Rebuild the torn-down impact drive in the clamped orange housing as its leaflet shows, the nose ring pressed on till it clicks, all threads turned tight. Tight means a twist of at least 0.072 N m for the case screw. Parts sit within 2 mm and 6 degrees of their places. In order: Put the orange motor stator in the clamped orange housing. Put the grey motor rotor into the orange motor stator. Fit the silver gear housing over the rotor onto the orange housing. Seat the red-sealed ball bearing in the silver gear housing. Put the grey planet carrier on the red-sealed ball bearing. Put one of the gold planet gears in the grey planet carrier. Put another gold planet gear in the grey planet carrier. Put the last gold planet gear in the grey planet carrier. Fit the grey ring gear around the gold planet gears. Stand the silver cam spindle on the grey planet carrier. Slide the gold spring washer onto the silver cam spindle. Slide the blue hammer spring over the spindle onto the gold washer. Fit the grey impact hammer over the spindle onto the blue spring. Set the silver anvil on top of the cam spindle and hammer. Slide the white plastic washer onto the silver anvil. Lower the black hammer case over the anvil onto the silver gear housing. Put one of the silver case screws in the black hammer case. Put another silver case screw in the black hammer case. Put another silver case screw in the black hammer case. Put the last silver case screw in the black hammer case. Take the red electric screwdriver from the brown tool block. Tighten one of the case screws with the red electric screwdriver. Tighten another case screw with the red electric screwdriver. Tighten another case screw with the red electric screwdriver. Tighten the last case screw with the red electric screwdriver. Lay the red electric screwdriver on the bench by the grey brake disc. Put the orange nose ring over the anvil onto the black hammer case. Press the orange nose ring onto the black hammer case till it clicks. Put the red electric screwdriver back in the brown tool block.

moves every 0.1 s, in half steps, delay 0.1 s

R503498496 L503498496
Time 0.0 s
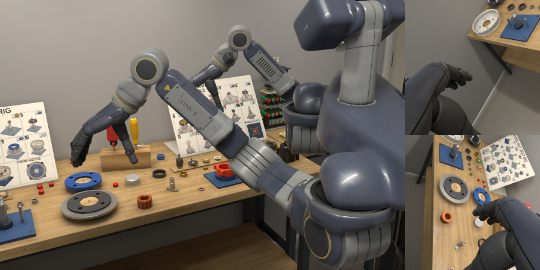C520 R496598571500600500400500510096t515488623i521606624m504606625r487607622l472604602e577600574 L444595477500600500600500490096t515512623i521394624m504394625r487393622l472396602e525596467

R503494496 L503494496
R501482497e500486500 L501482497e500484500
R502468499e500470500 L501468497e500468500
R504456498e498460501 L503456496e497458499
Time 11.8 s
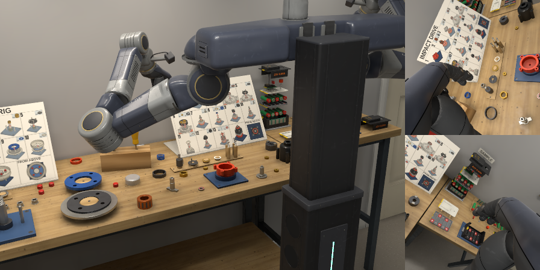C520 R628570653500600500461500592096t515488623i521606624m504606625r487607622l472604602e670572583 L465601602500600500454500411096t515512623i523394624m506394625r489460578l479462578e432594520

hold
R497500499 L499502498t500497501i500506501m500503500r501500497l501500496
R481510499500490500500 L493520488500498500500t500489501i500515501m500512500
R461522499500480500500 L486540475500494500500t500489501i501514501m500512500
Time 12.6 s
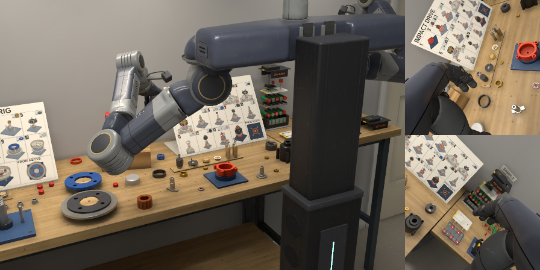C520 R615578654500600499440501580096t515488623i521606624m504606625r487607622l472604602e667577589 L460616595500600500461500408072t515498624i524412626m506409625r491460566l479461560e439605509

R429540500501464502500 L474578457501488502500t500498500i499500500m500502500r499500500l500500499e566552441
R430540502501464502500 L474578457501488502500t499500500i500499500e571550447
R430540502500464500500 L474580457500488500500t500503500e575544454
R432540501500464500500 L473578460500486500500e575536461
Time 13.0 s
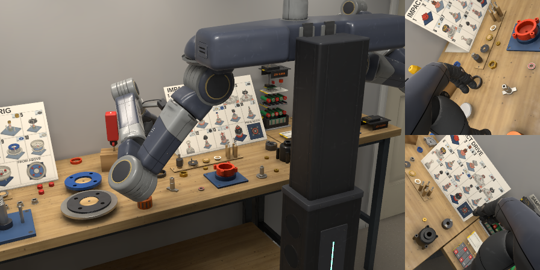C520 R599587654500600499420500561096t515488623i521606624m504606625r487607622l472604602e662583596 L454634586500600501470501405066t515494625i524413626m506412625r490460566l479461559e454617496

R446530502501472502500 L480560468498490501500e557526475
R466520500503482501500 L487540477498494501500e536516487
R474514498502488499500 L490528485501496502500e538522502
R476514497500488500500 L491526487501496502500e574556548
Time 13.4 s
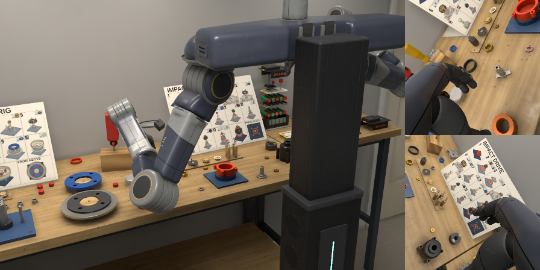C520 R588594655500600500410500544096t515488623i521606624m504606625r487607622l472604602e658587602 L450646580500600500477500403067t515494625i524412626m506412625r490460566l479461559e467623489

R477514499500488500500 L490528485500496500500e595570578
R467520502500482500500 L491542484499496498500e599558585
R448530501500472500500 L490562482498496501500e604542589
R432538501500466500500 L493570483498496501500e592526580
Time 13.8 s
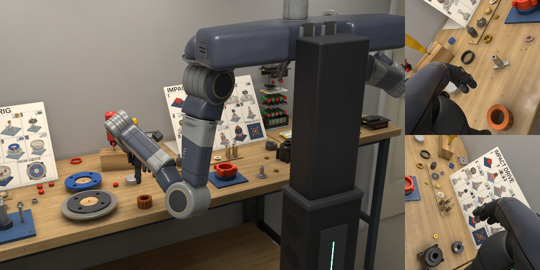C520 R581598656501600500405501532096t515488623i521606624m504606625r487607622l472604602e654588606 L447654577500600501480501402067t515494625i524412626m506412625r490460566l479461559e486635503

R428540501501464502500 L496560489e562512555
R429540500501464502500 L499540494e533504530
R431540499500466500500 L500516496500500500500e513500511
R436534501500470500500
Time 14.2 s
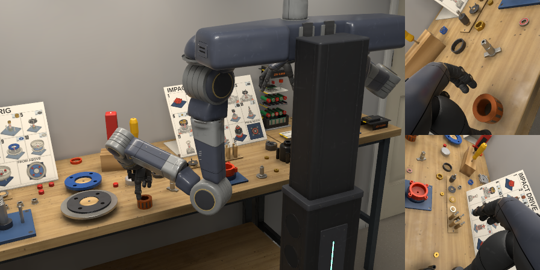C520 R565607657500600500400500505096t515488623i521606624m504606625r487607622l472604602e645591614 L447666575500600500481500402067t515494625i524412626m506412625r490460566l479461559e501639516

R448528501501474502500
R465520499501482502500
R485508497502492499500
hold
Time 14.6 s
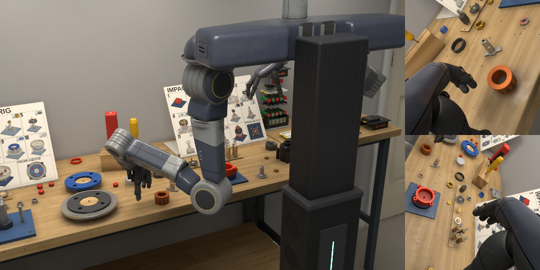C520 R555613657500600499401500488096t515488623i521606624m504606625r487607622l472604602e637592620 L447666575500600500481500402067t515494625i524412626m506412625r490460566l479461559e502639516

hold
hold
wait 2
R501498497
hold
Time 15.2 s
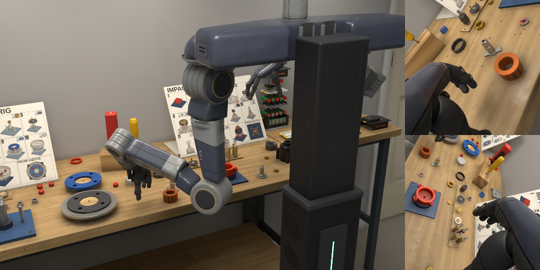C520 R555613657501600500401501488096t515488623i521606624m504606625r487607622l472604602e636592621 L447666575500600500482500402067t515494625i524412626m506412625r490460566l479461559e502639516

L501500497
R501498497
hold
L502500499
L512500505500508500500
L525498509500518500500
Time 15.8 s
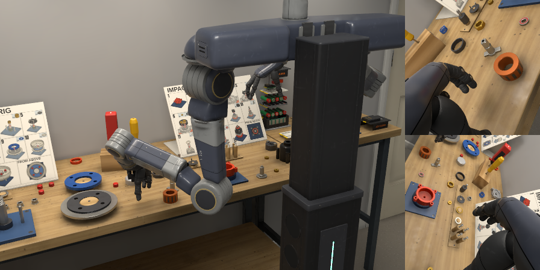C520 R556613657501600500401501488096t515488623i521606624m504606625r487607622l472604602e636592621 L447666575500600500481500402067t515494625i524412626m506412625r490460566l479461559e502639516

L535498515500526500500
L542500518500530500500e497502504
L545500519500532500500e497502506
L547498520500532500500
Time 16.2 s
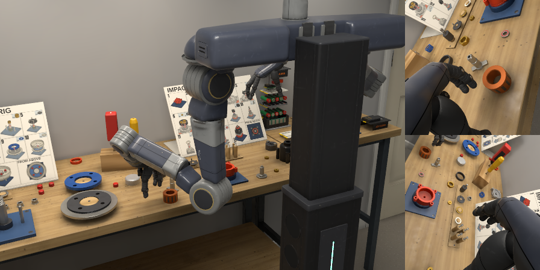C520 R556613657501600500401501488096t515488623i521606624m504606625r487607622l472604602e636592621 L455666579500600500461500408067t515494625i524412626m506412625r490460566l479461559e501639517

L544498517500530500500
L544500517500530500500
L536500516500526500500
L529498511502522499500
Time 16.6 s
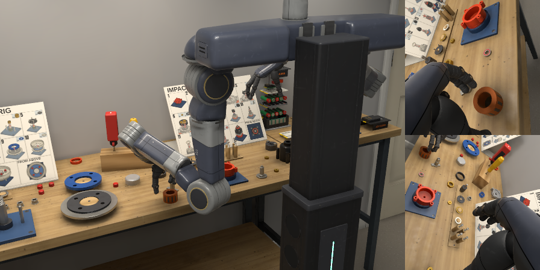C520 R556613657501600500401501488096t515488623i521606624m504606625r487607622l472604602e636592621 L466666584499600500439499420067t515494625i524412626m506412625r490460566l479461559e499639516

L516498505502512499500
hold
L501500497500500500500
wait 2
Ri499500500m500495500r500499500
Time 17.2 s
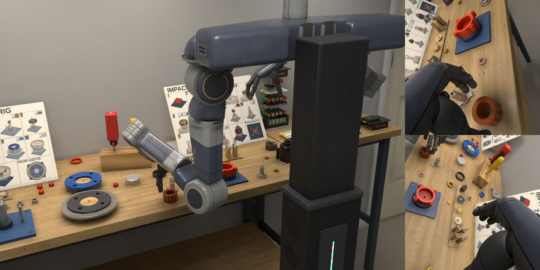C520 R556613657501600500401501488096t515488623i521606624m504606625r487607622l472604602e636592621 L468666585500600500435500424067t515494625i524412626m506412625r490460566l479461559e498639516

Ri497500500m500471496r500482501l500495503
Ri495500500m501447477r501452490l503467506
Rm502449460r502439461l507440489
Ri497500500m502471456r502458450l507444459
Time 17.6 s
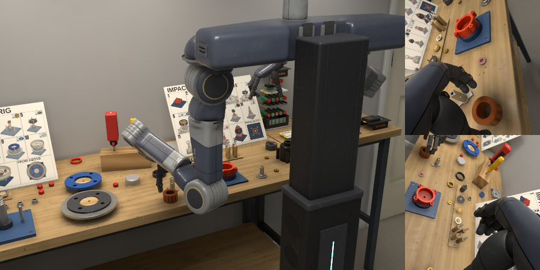C520 R556613657501600500401501488080t515488623i517605624m505561611r488569617l474581609e636592621 L468666585500600500435500424067t515494625i524412626m506412625r490460566l479461559e498639516

Rl502473455
Rm500499490r501498482l501496474
Rm500499497
Rt500503501i500493502r500500495l501500496 L499500498500502500500
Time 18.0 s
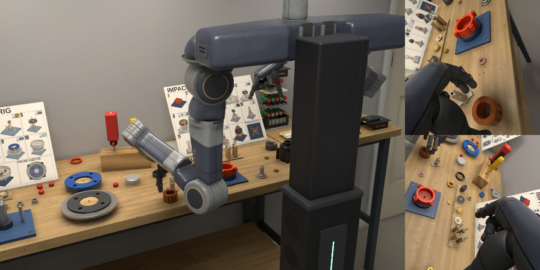C520 R556613657501600500401501488072t515488623i515605624m506544575r490540569l479539564e636592621 L468666585500600500435500424067t515494625i524412626m506412625r490460566l479461559e498639516

Rt500511501i500485501 L499500498500514500500
Rt500511501i500485498 L499498498500526500500
Rt500511500i500490494 L499498498500532500500
Rt500509496i501488483 L501500497500536500500
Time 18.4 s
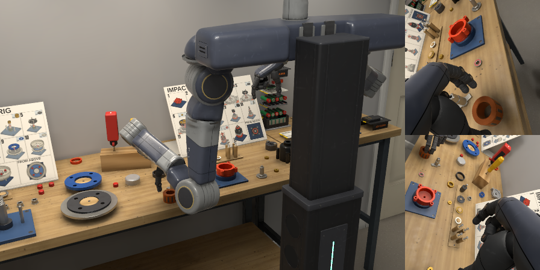C520 R556613657501600500401501488052t515499624i515589624m506543574r490540566l479539560e636592621 L468665585499600500426499433067t515494625i524412626m506412625r490460566l479461559e492638515

Rt500511489i501489485 L502500499500536500500
Rt500512483i501490490 L500500500502536499500
Rt500510486 L501500497501536497500
Rt501511493i501495500 L501500497500534500500
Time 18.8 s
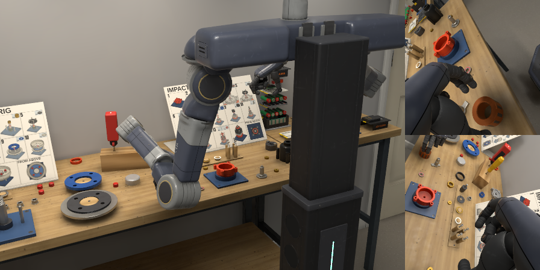C520 R556613657501600500401501488030t516514611i516575608m506543574r490540566l479539560e636592621 L468666585500600500410500456067t515494625i524412626m506412625r490460566l479461559e480636514

Rt500505499i501494498m500500499r500500499l500501499 L502510499500528500500
Rt500500499i500498500m500501500r500500501l500500499 L502524499500520500500
Rt501502499m500500501r500500501 L501534497500510500500
Rt501503499m500500501 L501536497500504500500
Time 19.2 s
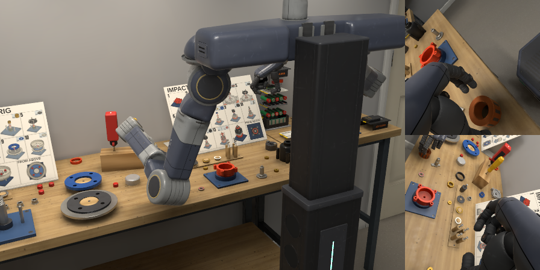C520 R556613657501600500401501488022t516520607i517570607m506544574r490540566l479539559e636592621 L468669585500600500403500474067t515494625i524412626m506412625r490460566l479461559e473634516

L501524497
R501498497
L499500498
L499500498
Lt500497500i500502500m500503500
Lt500495500i500504500m500505500
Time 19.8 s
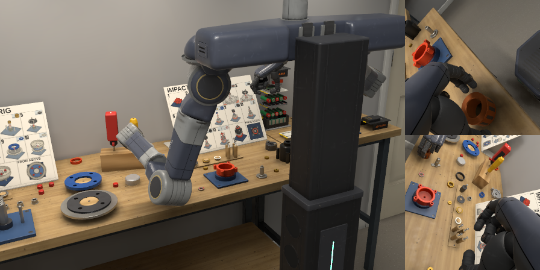C520 R556613657501600500401501488019t517523606i517570608m506544575r490540566l479539559e636592621 L468674585500600500403500475067t515494625i524412626m506412625r490460566l479461559e474634516

Li500504500m500505500
Lt500496500i500504500m500505500
Lt500496500i500504500m500505500
Lt500496500i500505500m500505500
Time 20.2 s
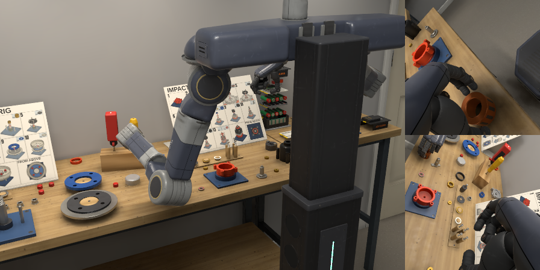C520 R556613657501600500401501488019t517523606i517570608m506544575r490540566l479539559e636592621 L468674585500600500403500475057t515489625i524417626m506418625r490460566l479461559e474634516

Lt500496500i500505500m500505500
Lt500496500i500505500m500505500
Lt500496500i500506500m500501500
Lt500496500i500506500m500499500
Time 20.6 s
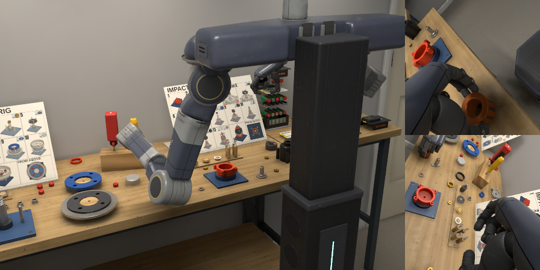C520 R556613657501600500401501488019t517523606i517570608m506544575r490540566l479539559e636592621 L468674585500600500403500475046t515485625i524423626m506423625r490460566l479461559e474634516

Lt499500500i500501500m500501500
Lt500494499i499503499m500504499r500500499
Lt501488498i499505498m500507498r500500497l501500498
Lt502485497i499507498m500507498
